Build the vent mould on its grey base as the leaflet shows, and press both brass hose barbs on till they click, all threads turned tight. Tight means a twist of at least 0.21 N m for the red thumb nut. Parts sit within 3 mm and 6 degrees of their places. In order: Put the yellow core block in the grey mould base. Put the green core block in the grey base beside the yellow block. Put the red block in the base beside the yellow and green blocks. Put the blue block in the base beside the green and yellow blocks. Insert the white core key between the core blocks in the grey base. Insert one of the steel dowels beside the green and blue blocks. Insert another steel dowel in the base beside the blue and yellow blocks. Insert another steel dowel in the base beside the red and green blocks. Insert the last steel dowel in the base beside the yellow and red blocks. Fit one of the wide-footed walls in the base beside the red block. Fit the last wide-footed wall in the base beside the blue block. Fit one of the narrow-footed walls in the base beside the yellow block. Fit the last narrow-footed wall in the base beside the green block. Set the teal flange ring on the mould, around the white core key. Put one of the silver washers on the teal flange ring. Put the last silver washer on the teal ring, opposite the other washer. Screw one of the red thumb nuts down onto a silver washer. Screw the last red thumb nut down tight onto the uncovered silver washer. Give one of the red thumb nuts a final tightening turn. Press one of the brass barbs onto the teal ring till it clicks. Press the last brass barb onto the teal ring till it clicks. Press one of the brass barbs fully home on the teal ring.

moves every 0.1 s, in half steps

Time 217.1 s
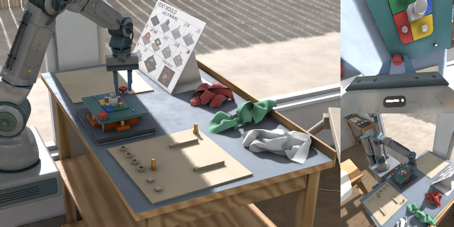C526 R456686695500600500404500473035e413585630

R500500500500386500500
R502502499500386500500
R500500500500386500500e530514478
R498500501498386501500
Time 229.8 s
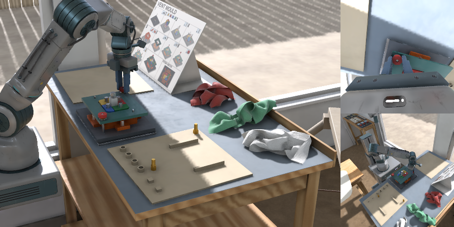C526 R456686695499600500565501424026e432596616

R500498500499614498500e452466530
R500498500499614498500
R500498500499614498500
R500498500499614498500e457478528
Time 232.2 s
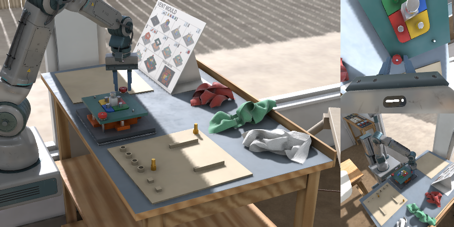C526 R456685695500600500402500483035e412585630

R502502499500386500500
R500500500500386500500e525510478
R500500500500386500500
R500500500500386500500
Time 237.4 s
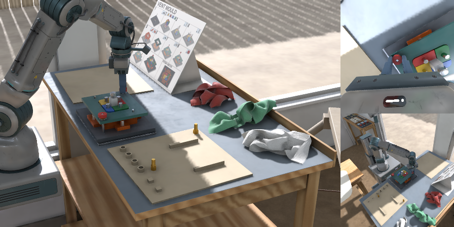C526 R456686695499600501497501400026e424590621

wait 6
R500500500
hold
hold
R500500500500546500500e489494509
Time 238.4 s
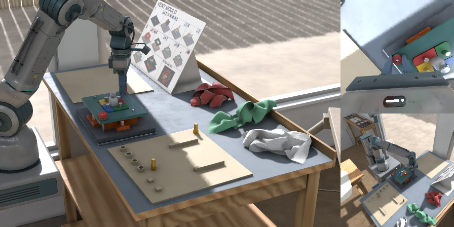C526 R456686695500600500495500400026e423590622

R500500500500594500500
R500500500500622500500
R500498500500614500500e468486523
R500498500500576500500
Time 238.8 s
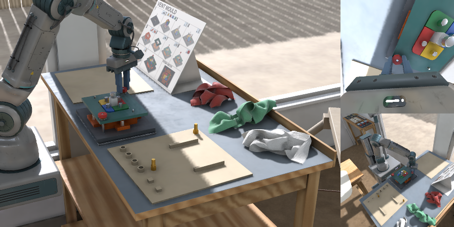C526 R456686695500600500433500426026e417587627

R500498500500536500500
hold
hold
R500498500500504500510
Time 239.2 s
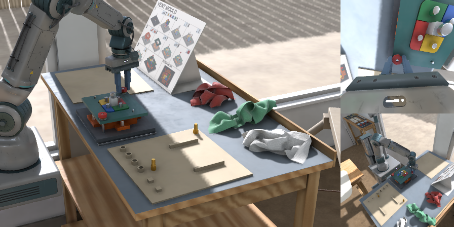C526 R456686695500600500423500436026e417587627

hold
hold
hold
R501498497
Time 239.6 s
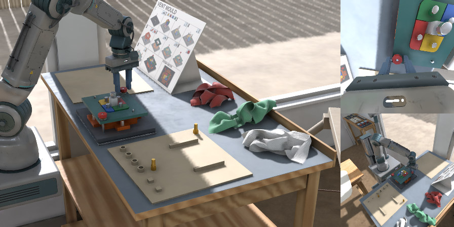C526 R456686695500600500422500437036e417587627

R499480498500498500500
R498458496500494500500
R495436485500484500500
R493428464500476500506
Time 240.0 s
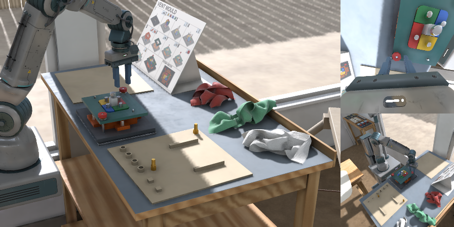C526 R456678694500600500425500434036e412585626

R485442432500470500500
R479466409500468500500
R476490397500468500500
R475500395498468501500
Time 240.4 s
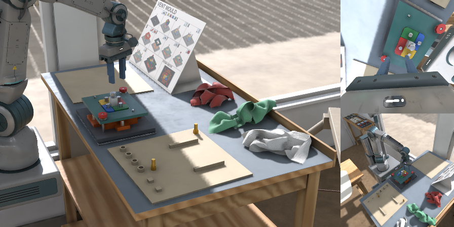C526 R452670678500600501441501419042e390579624

R475504395498466501500
R475502393498466501500
R476502392500466500500e417508539
R476506397500466500500
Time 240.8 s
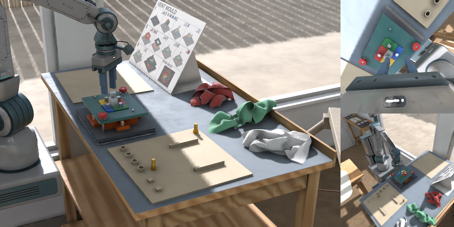C526 R448671657500600501460501408042e369579633

R480518410498470501500
R484532428498474501500
R491538456498480501500
R496536480500488500500
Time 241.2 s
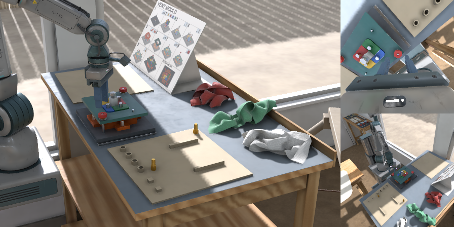C526 R444676642500600501478501403042e365579634

R500522496
hold
R500500500
hold
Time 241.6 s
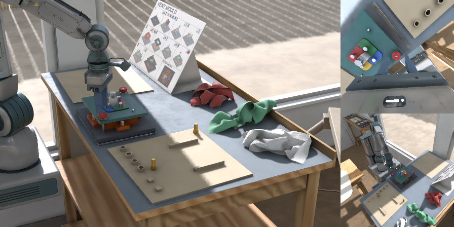C526 R444679641500600501480501402042e367579633

hold
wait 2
R500502500
hold
hold
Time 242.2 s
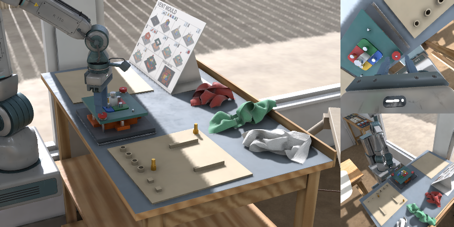C526 R444679641500600501480501402042e367579633

hold
R501514502
R502530504
R500534504
R499526503
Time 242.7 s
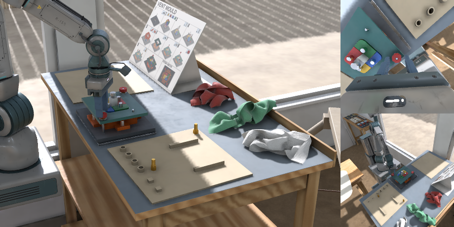C526 R444684642500600501479501402042e370579631

hold
hold
hold
R500500500500500500460
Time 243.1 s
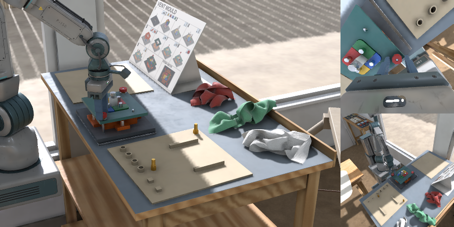C526 R444685642500600501480501402042e371578631

R500500500500500500460
R500500500500500500463
hold
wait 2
R502500499500546500500
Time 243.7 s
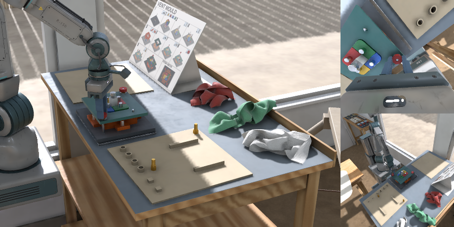C526 R444685642500600501478501402026e371578631

R502500499500592500500
R502500499500620500500e496504521
R502500499500616500500
R500500500500580500500
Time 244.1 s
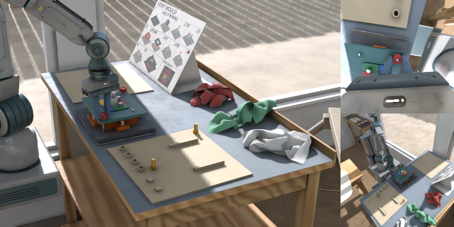C526 R444685642500600500418500442027e371579634

R500500500
hold
R500500500500504500500
hold
hold
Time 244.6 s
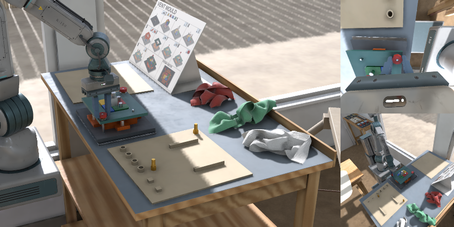C526 R444685642500600500414500448027e370579635

R500500500500504500510
R500500500500504500509
hold
hold
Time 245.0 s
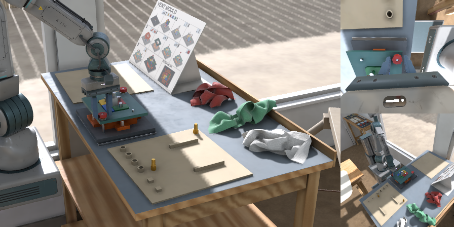C526 R444685642500600500414500450036e370579635

R501486497500498500500
R501464497500496500500
R512446484500490500500
R533442461500484500500
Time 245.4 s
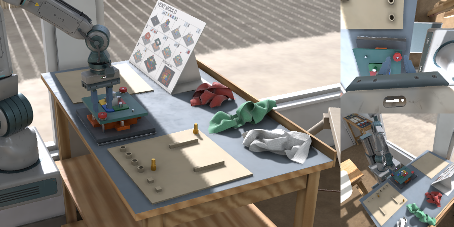C526 R446678640500600500416500446036e367580636

R553462433500480500494
R568492415500478500500
R573514409500476500500
R576520405500476500500
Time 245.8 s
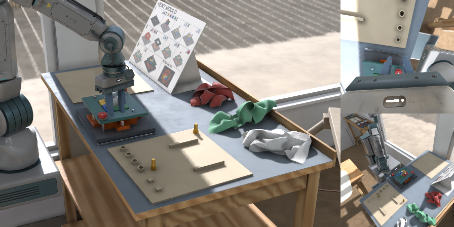C526 R459676624500600501426501433030e378578627

R576520405498476501500
R574520406498476501500
R577522407500476500500
R577520407499476498500e574522419
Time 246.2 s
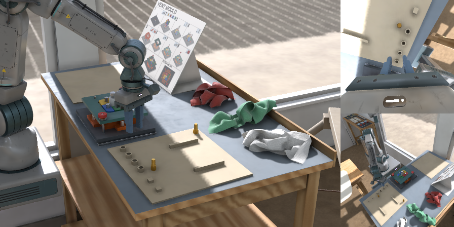C526 R474681605499600501438500422030e395580612

R572524411499478498500
R565530419499478498500
R548536441500482500500
R527540468499488498500
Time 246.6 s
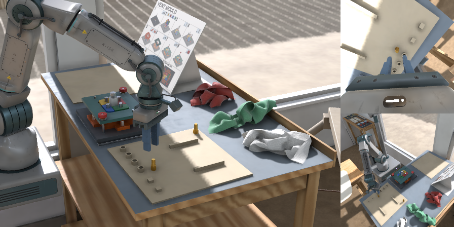C526 R486687590499600501449501414030e408586598

R510532489499494498500
hold
hold
R500500500
hold
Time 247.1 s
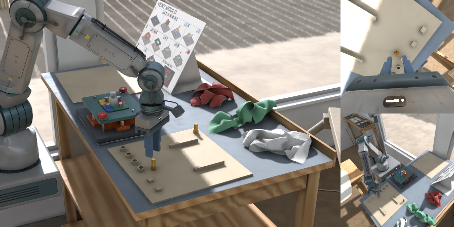C526 R486690590500600501450501413030e410587596

R500502500
R499516503
R500530504
R502542504
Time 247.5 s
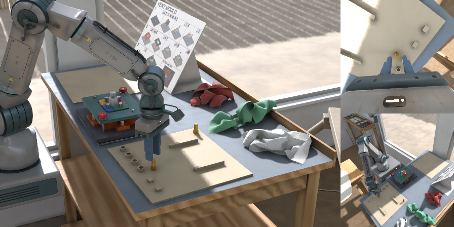C526 R486694590500600501450501413030e411588595

R502542504
R501534502
R500524500
hold
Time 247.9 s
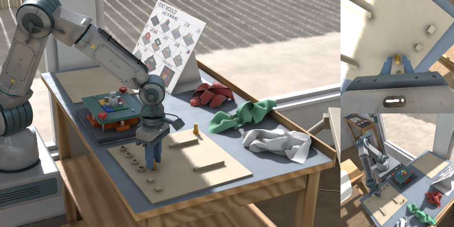C526 R486700590500600501450501413030e415590593

hold
R500500500
R500500500500500500470
hold
hold
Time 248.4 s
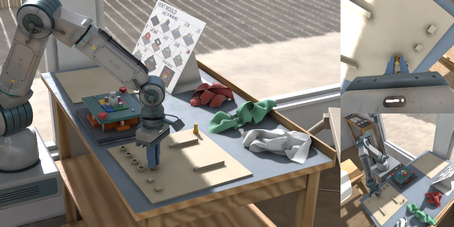C526 R486701590500600501450501413013e415590593

hold
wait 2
R499476503500494500500
R496452511500488500500
R489434535500476500500
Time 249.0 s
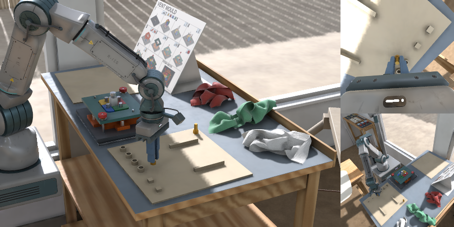C526 R486695592500600501455501411013e413589595

R481436565500468500500e458474534
R472446591500460500500e457474541
R467456604500458500500
R468462610501458502500
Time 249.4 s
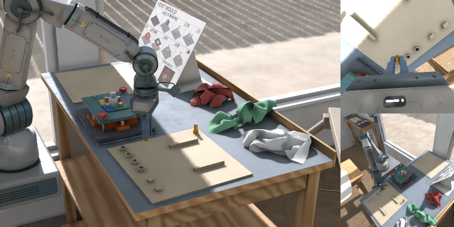C526 R481684610500600500481500402013e404583603

R468464610501458502500
R468466610501458502500
R466466611500458500500
R466464611500458500500
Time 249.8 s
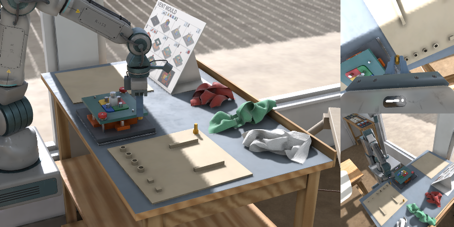C526 R474677632500600500510500401013e398580613

R467466609501458502500
R469474603501462502500
R474486590501466502500
R482508563502474499500
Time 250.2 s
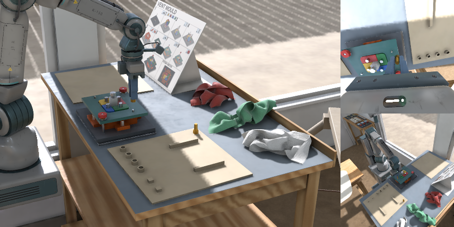C526 R468673652499600500535500406013e395579618

R492526532502484499500e519506489
R499524507500492500500
R500510500
hold
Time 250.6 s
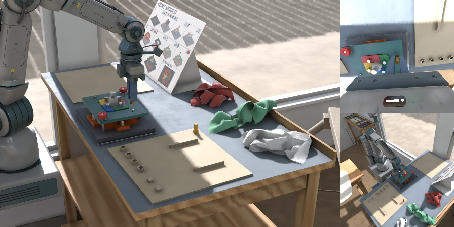C526 R468676654499600500540500408013e397580617

hold
hold
hold
R502518504
R501536508
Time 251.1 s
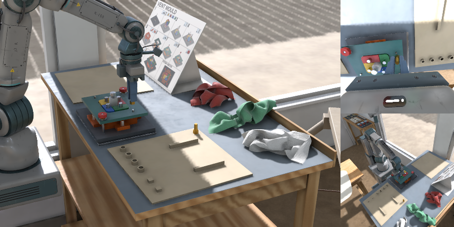C526 R468677654499600500540500408013e398580617

R501540506
R501526502502500499500
R500510500502500499500
hold
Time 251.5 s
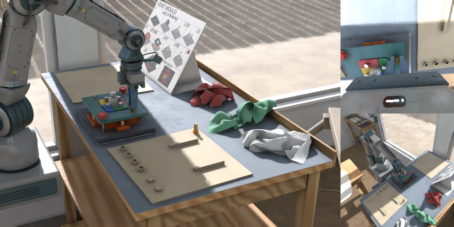C526 R468683655499600501540501408013e402581615

hold
R500510500
R500522500
R500530500
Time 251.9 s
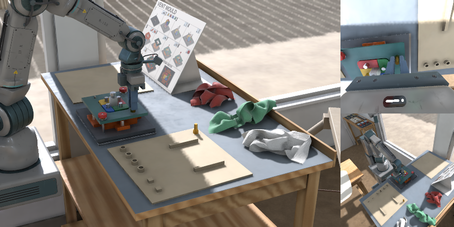C526 R468684655499600501540501408013e403582615

R500534500
hold
R500532500
hold
hold
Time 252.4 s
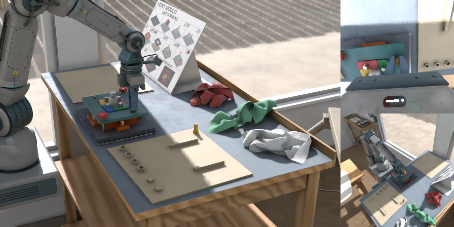C526 R468685655500600501540501408013e404582615

R499516498
R499504498
R499500498
hold
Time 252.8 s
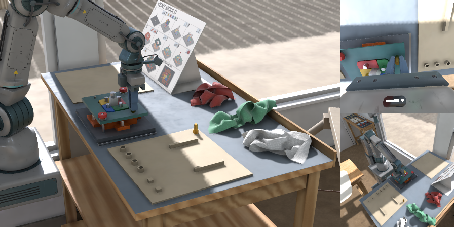C526 R468685655499600501540501408013e403582615

hold
R499500498500500500510
R499500498500500500508
R500496500
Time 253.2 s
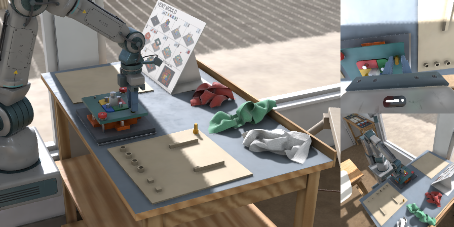C526 R468685654499600501540501408021e403582615

R501476502
R504452500
R527440497
R555444491500500500509
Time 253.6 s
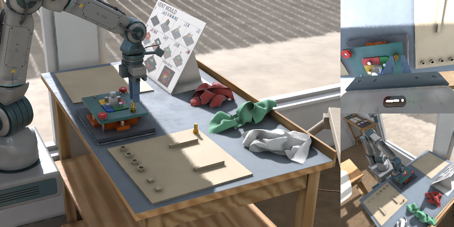C526 R471676654500600501540501408021e400581616

R588476487
R606508484e608542457
R615528484
R617532483
